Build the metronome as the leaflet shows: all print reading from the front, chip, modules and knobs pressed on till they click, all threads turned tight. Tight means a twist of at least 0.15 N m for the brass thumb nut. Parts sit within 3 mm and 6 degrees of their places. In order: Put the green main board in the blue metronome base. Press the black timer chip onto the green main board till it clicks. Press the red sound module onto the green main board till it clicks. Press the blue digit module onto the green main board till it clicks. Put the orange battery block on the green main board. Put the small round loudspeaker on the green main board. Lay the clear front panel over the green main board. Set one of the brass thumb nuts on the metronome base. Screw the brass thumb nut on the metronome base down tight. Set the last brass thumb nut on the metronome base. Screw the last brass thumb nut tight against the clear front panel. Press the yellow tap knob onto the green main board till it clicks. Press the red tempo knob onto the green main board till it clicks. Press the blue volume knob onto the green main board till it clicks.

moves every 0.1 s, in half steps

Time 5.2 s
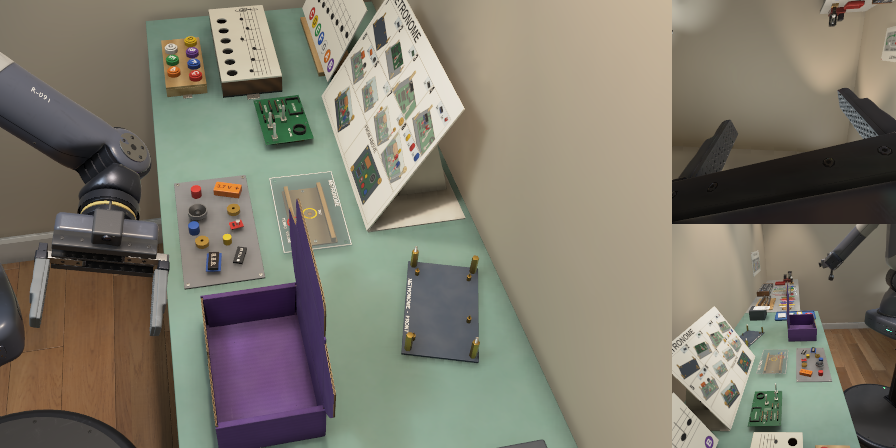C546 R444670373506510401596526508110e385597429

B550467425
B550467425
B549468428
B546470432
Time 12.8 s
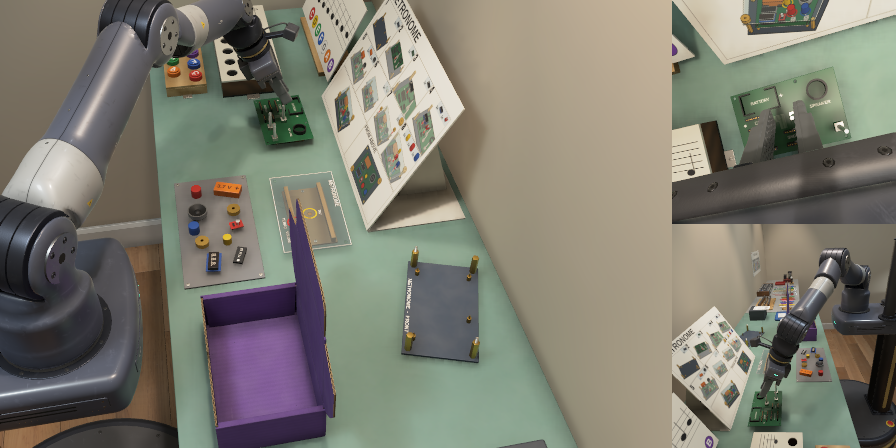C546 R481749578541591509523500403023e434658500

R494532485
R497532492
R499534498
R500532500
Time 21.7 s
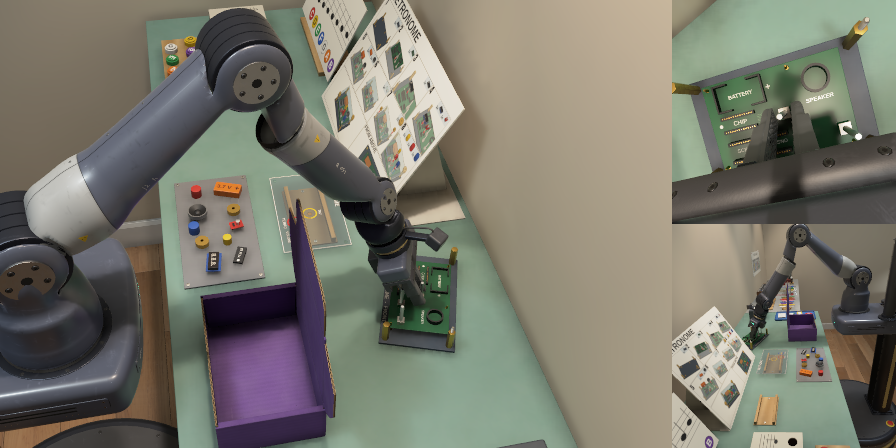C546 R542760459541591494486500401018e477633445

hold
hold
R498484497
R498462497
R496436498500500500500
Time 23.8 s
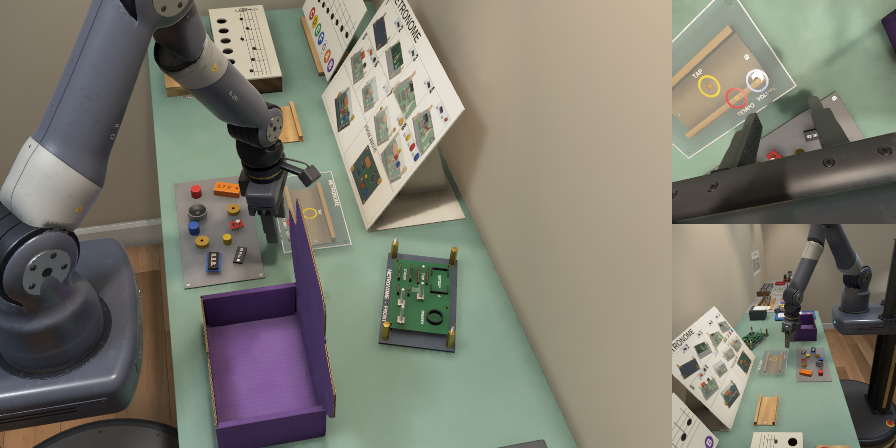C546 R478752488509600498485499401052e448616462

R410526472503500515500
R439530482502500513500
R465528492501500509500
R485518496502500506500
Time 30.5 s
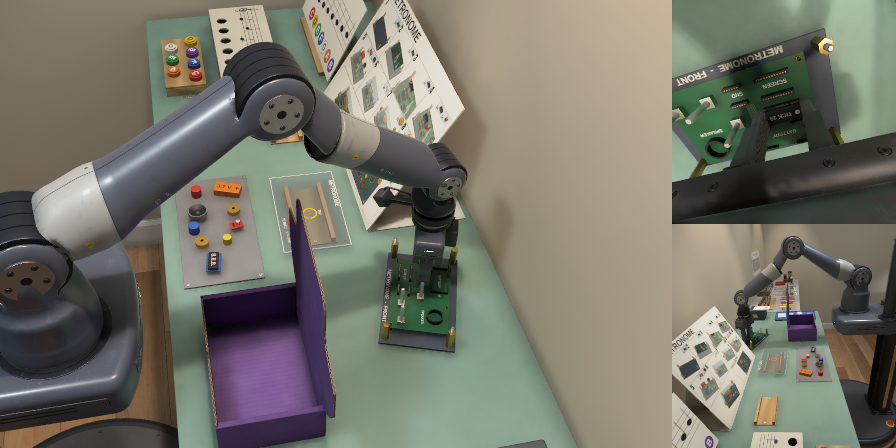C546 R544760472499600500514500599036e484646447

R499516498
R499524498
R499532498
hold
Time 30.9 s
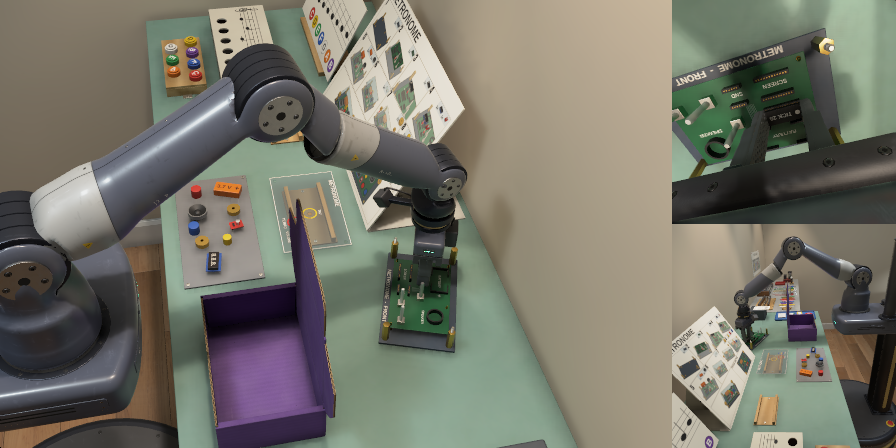C546 R544760472499600500514500599036e484647447

R500530500
hold
R500528500
R500518500
R500506500
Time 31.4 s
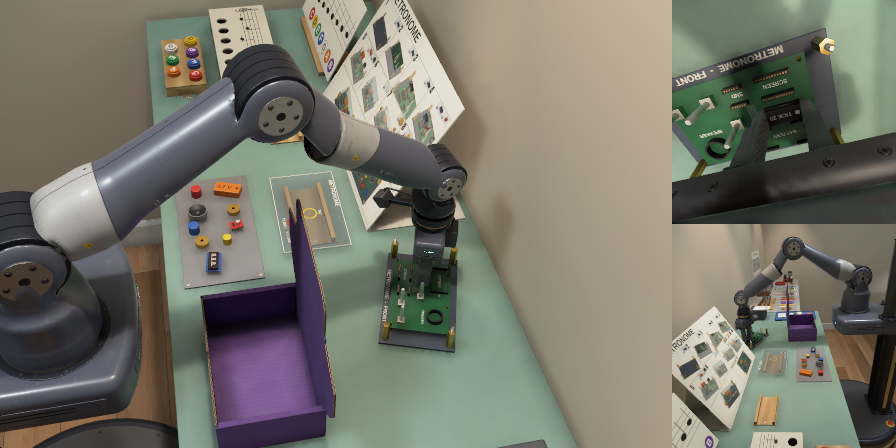C546 R544760472499600500514500599036e484647447

R500498500
R500492500
R497492499
hold
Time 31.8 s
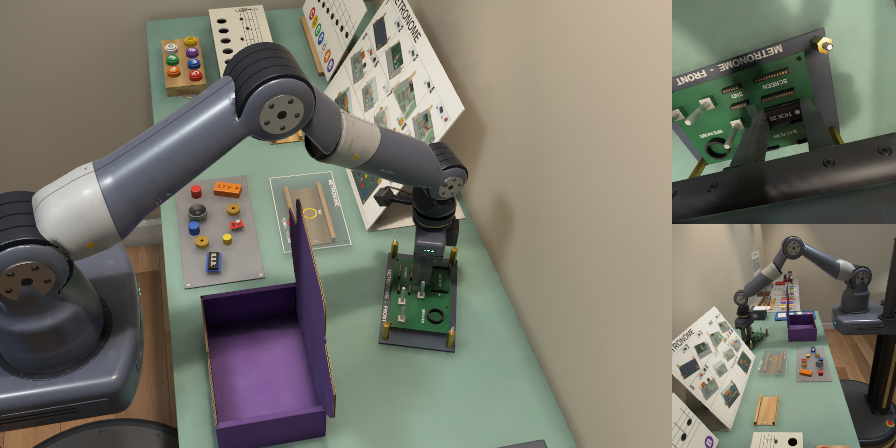C546 R544759472499600500514500599036e484646447

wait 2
R499500498
R499502498
hold
R499500498500500500510
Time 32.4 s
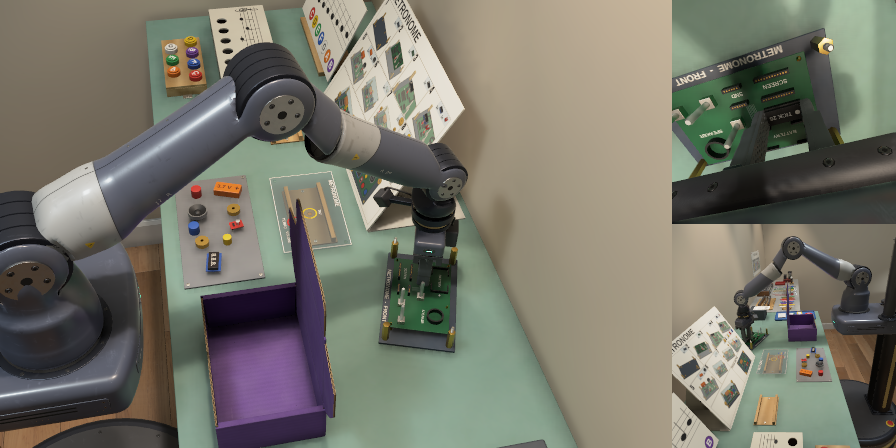C546 R544760472499600500514500599036e484646447

R499498498500500500506
hold
hold
hold
hold
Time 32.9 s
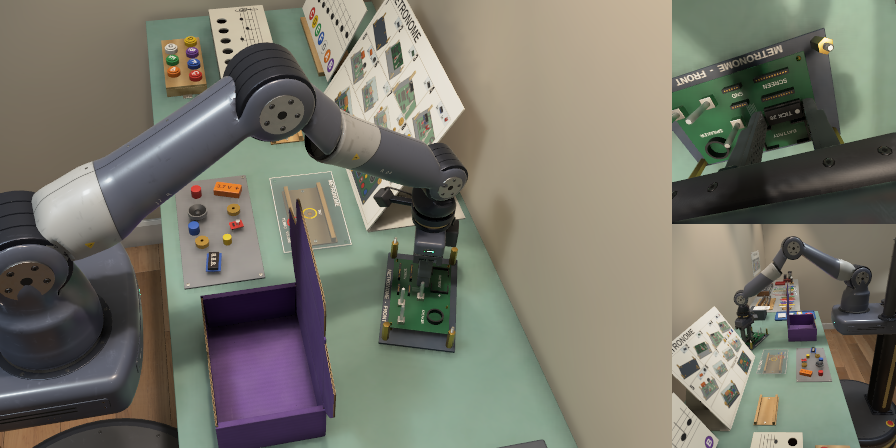C546 R544760472499600500514500599042e484646447

R497482499
R497466499499504498500
R494462502498522494500
R488470508496544491485
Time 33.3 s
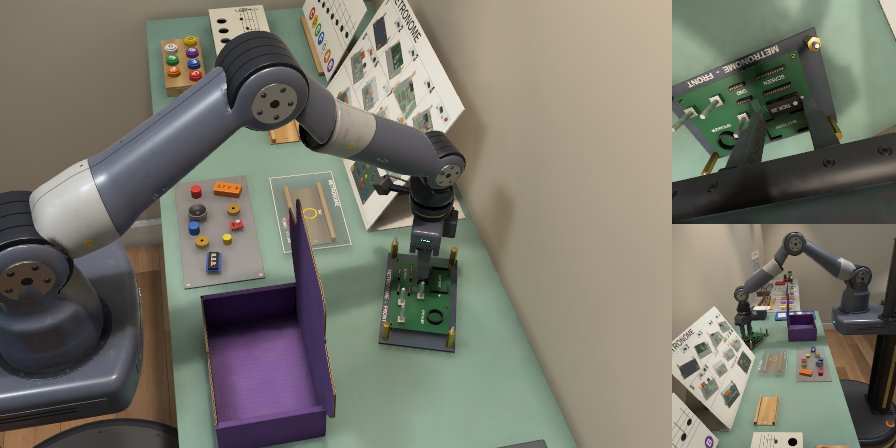C546 R543754473502600499525501597042e482642447

R478478518495560486500
R470486528497568482500
R462488541501572480500
R458492548504572481500
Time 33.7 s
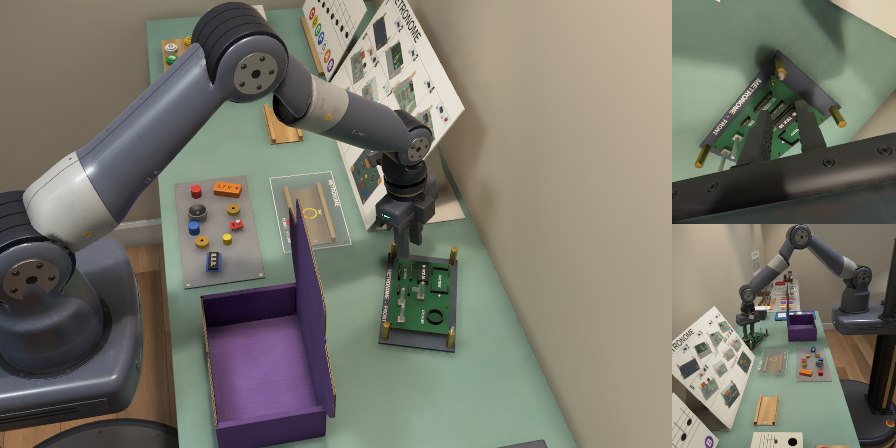C546 R537751480513599493569496572027e475635452

R447494556508572480500
R436496559512570479500
R424498559517570479500
R418500557521570481500
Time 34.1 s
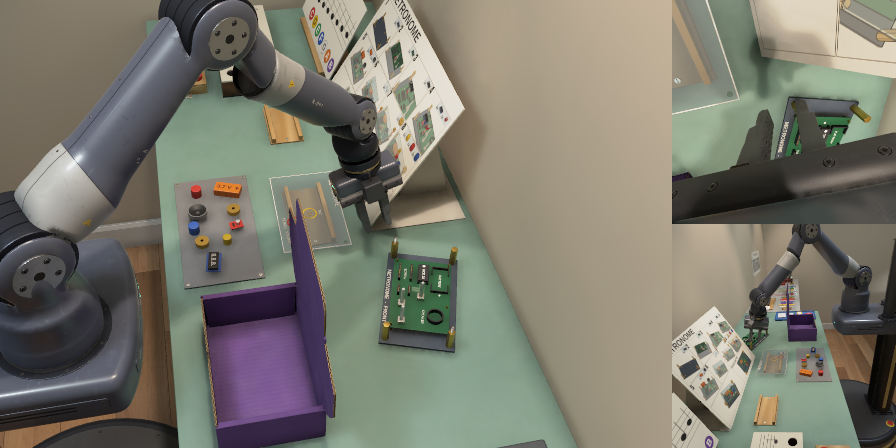C546 R522751493525597492594478527027e466630461

R409504548523566484500
R405506539525564487500
R400508528526562492500
R397508520527562493500
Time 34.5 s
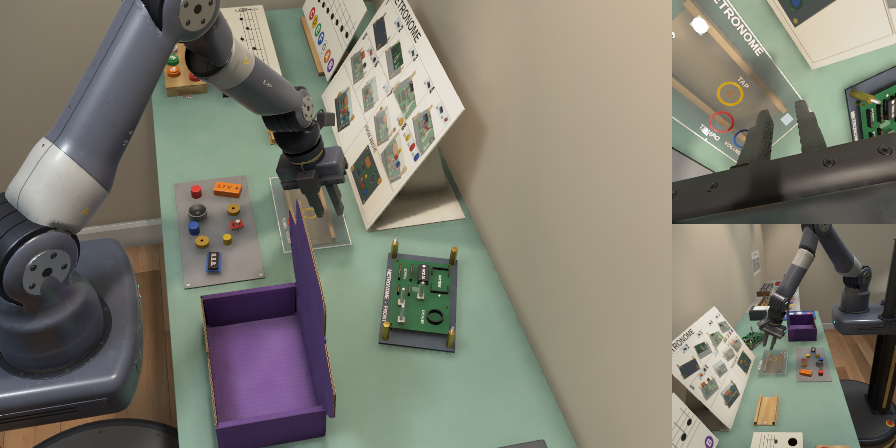C546 R502752500531595495592469478027e454625467

R397510513528560498500
R395512507529558500500
R396516504531560503500
R396518504532564507500
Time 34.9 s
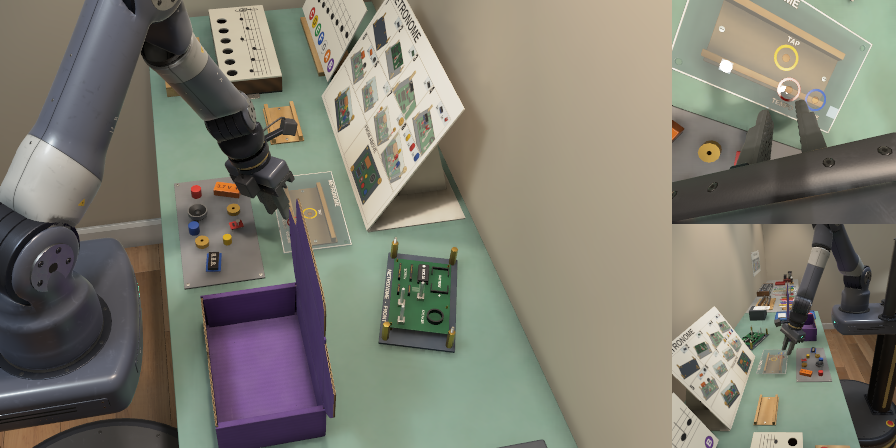C546 R479755502531595502572478434027e444621471

R405516507531564510500
R418516511531560510500
R441514509526550509500
R463510506518536509500
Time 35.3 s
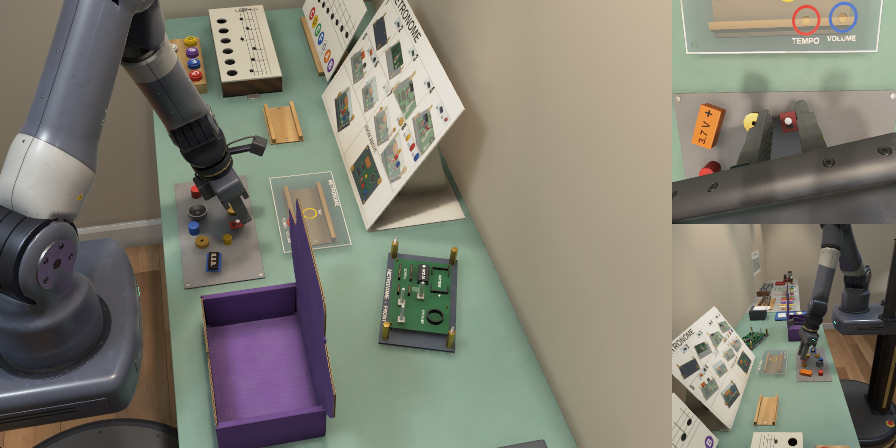C546 R464758504527596509541497409027e437621475

R482504503511518505500
R494500499504506502500
hold
hold
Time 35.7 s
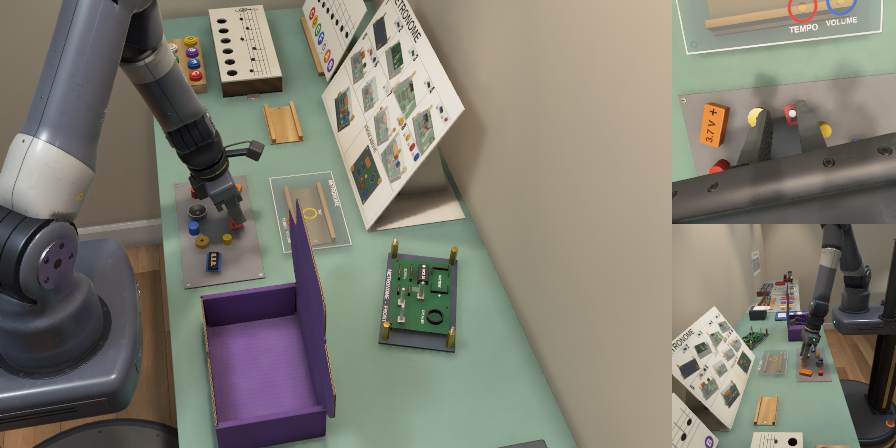C546 R462758504526596510536500407027e436621475

hold
hold
R502502492498502501500
R505508487
R505514489
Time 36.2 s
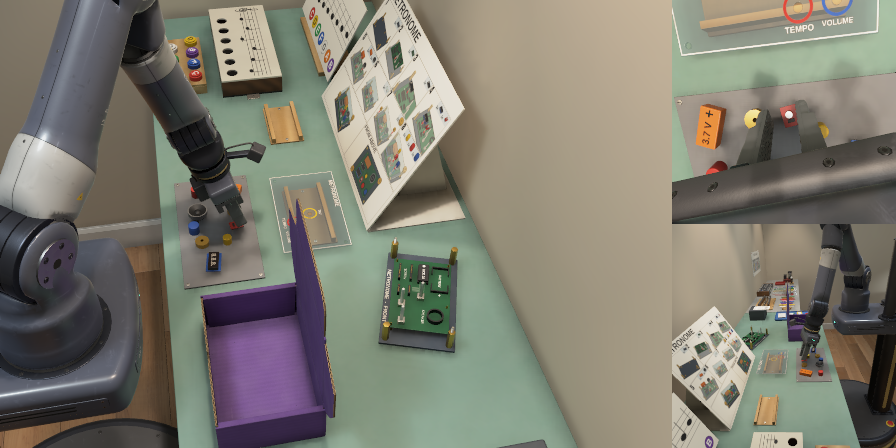C546 R463759503526596509535500406027e437621475

R503516493
R501516497
R499516498
R499510498501500502500
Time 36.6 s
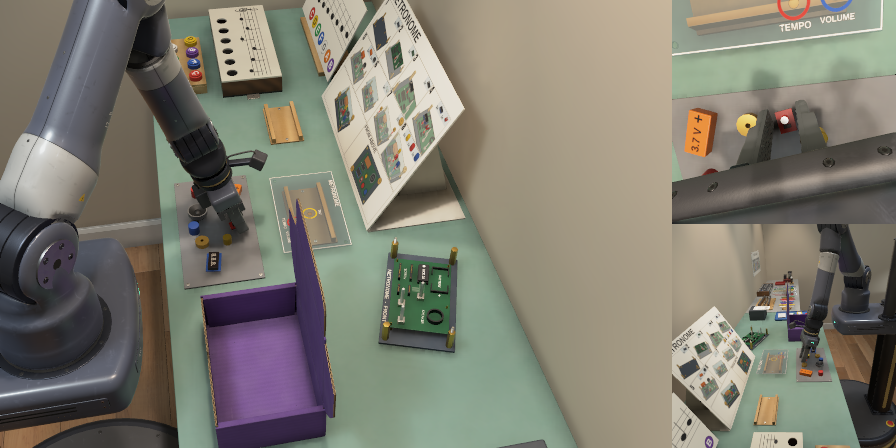C546 R463763503526596509535500406027e439624477

hold
hold
R499498498500500500473
hold
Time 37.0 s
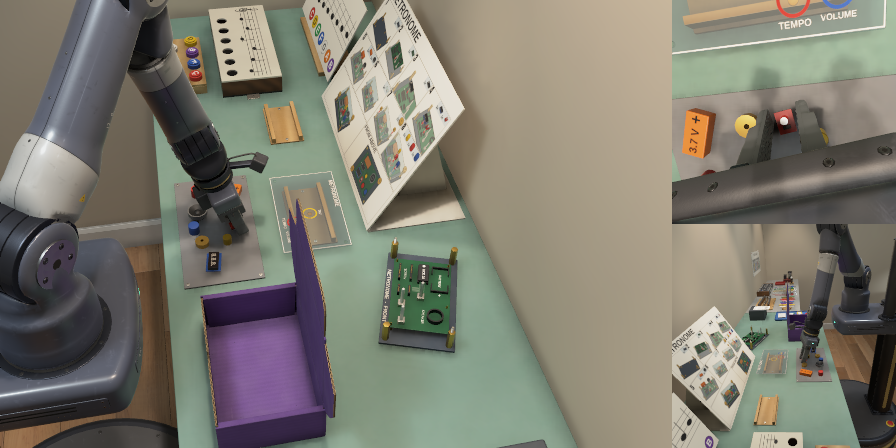C546 R463763502525596510535500406024e439624477

hold
hold
hold
hold
R514484495500506500500
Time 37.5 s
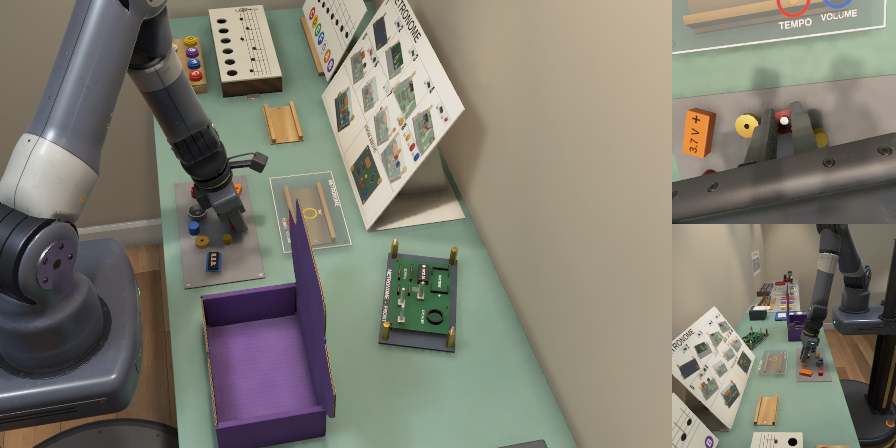C546 R463763503525596510535500406017e439624477

R532468493500512500500
R559464494500516500500
R586466494499518498500
R601472491499518498500
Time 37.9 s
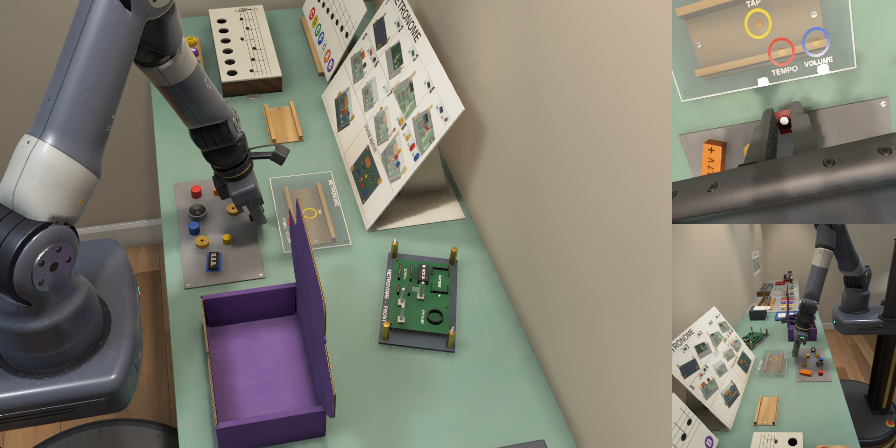C546 R475757502526596506525500403017e443621471

R605478486500516500500
R603484477500516500500
R600488465501516497500
R595492451501514497500
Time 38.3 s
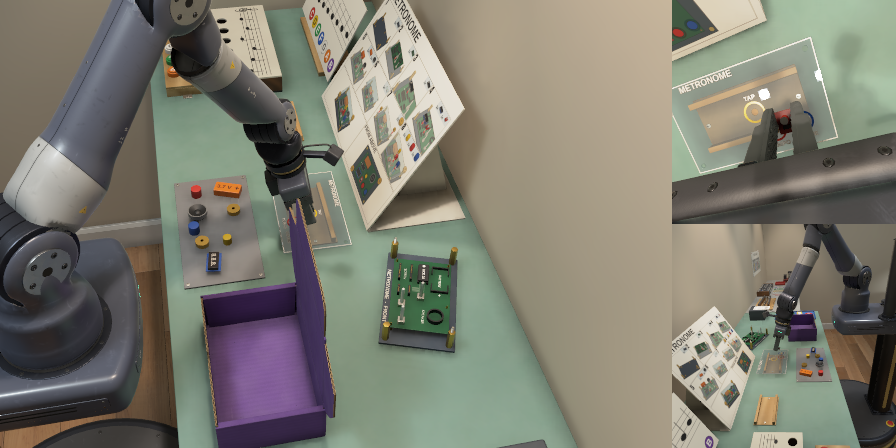C546 R498753498526596503513500401017e453622465

R591494442500514500500
R583498433500514500500
R577500425499514498500
R572502418499514498500
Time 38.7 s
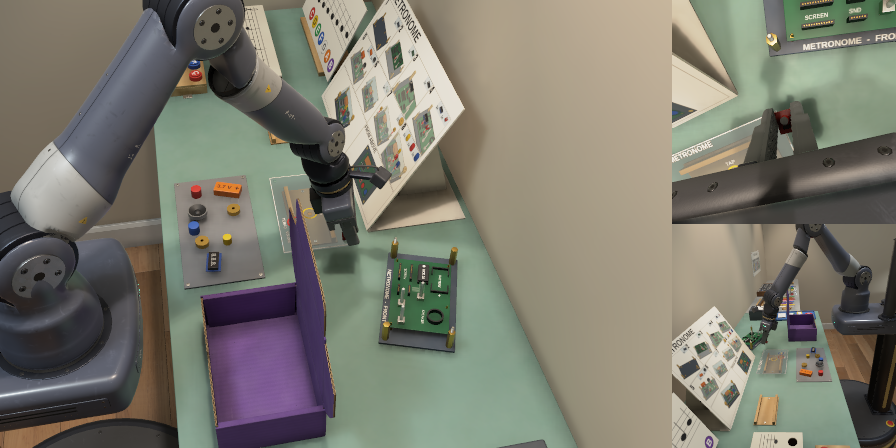C546 R516753484527596501502500400017e463625457

R569502416499514498500
R567504417499516498500
R565508426500516500500
R553508444500514500500
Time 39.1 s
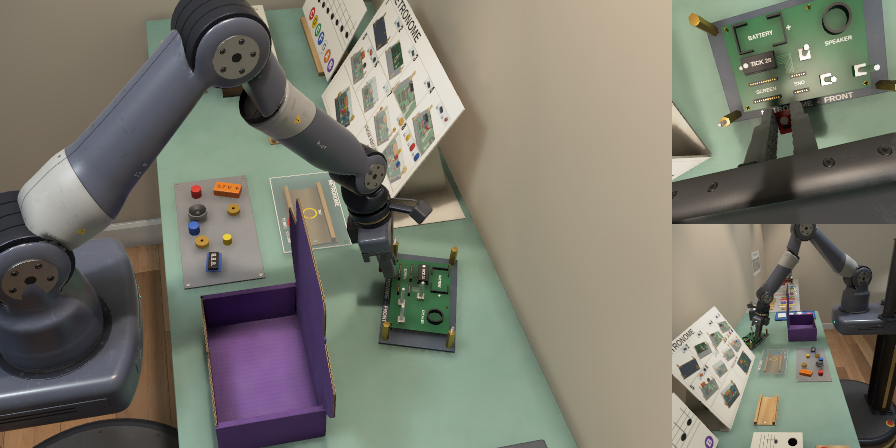C546 R531755468526596497491500400017e472628447

R540506463501510497500
R520502484
R505498494500502500500
hold
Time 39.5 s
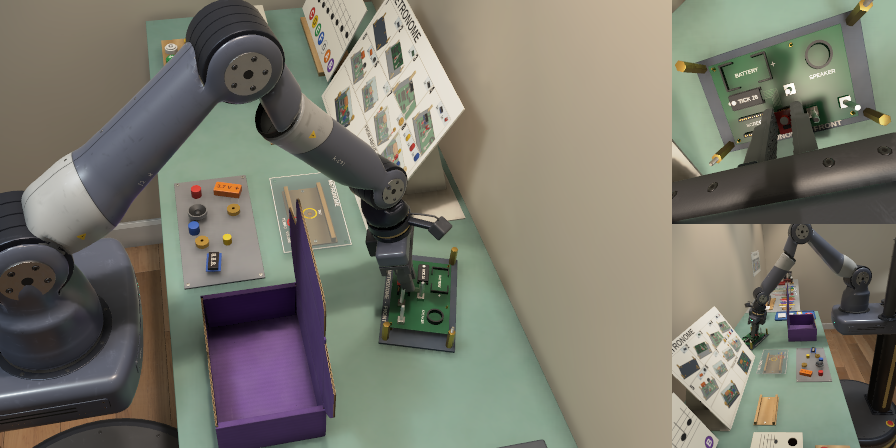C546 R537756463527596496486500401017e475630445

R497498499500500500500
R497500499
R497506499
R497510499
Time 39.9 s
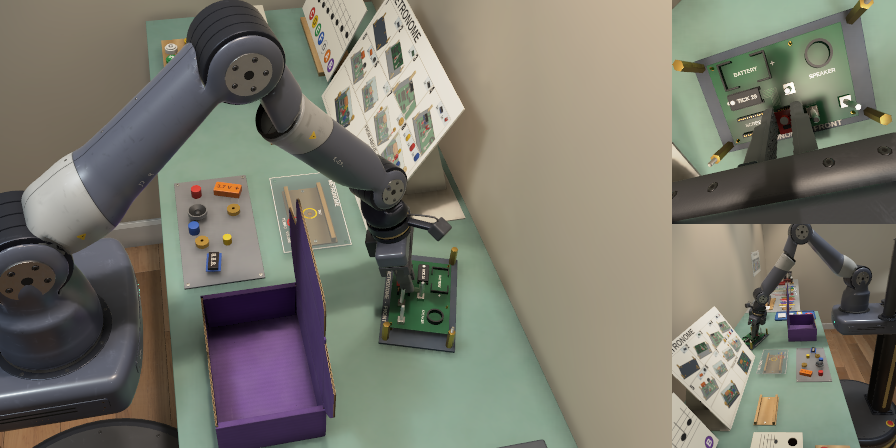C546 R537757463527596496486500401017e475631445

R499510498
R499508498
R499504498
hold
hold
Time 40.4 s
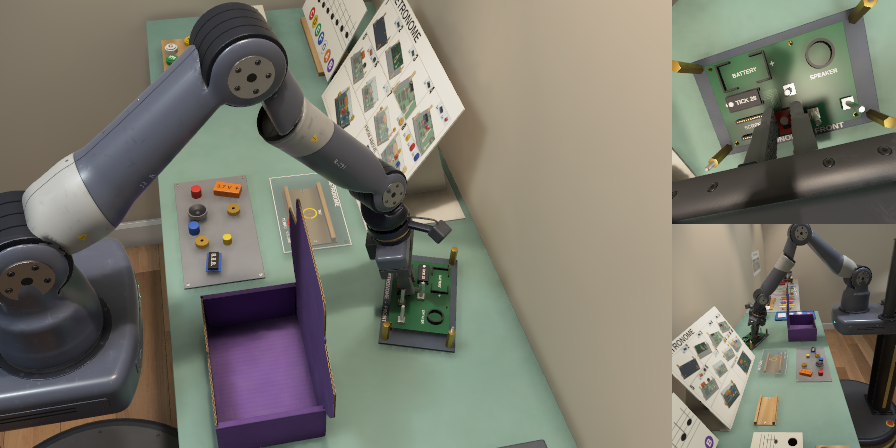C546 R537758463527596496486500401017e476632445

R496512498
R499518498
R499522498
R499528498
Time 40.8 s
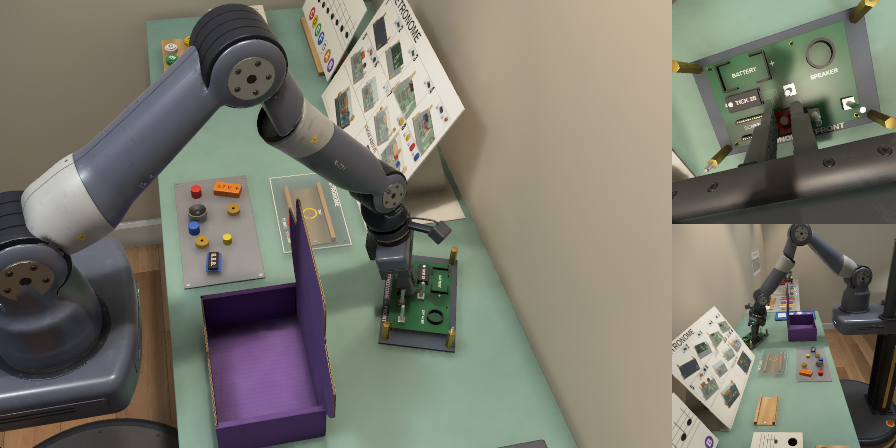C546 R537758463527596496486500401017e476632446

R501536497
R501540497
hold
hold
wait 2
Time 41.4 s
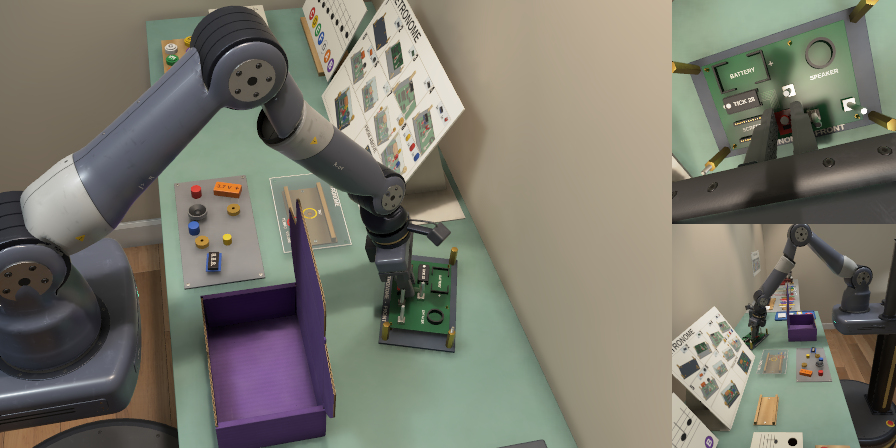C546 R537759463528596496486500401017e477633446

R499522498
R497508499
R496500501
R496494501
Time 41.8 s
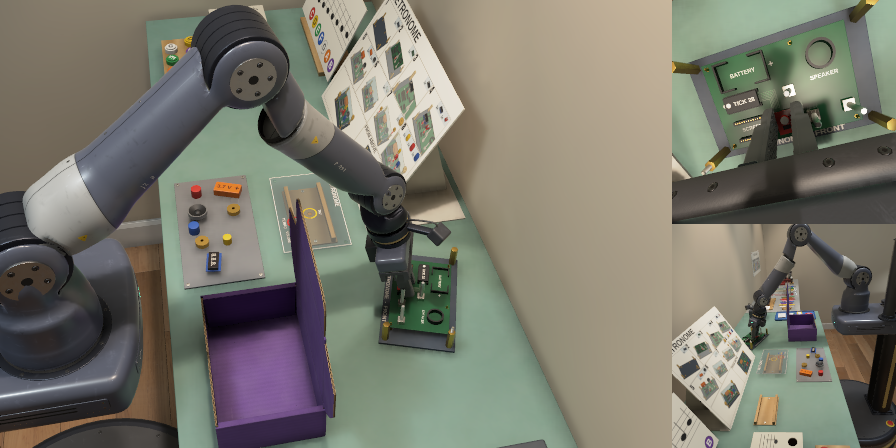C546 R537759463527596496486500401017e476633446

hold
hold
R497496499500500500500
hold
hold
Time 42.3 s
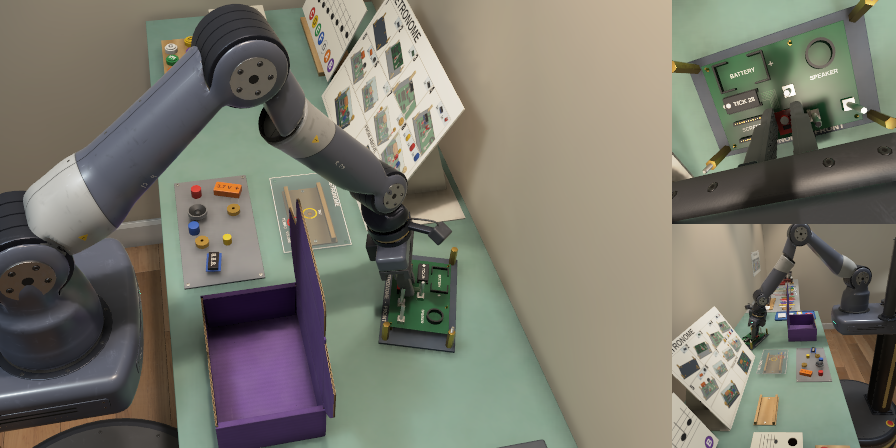C546 R537759463527596496486500401017e476632446

R497492499
R497488499
R497488499
hold
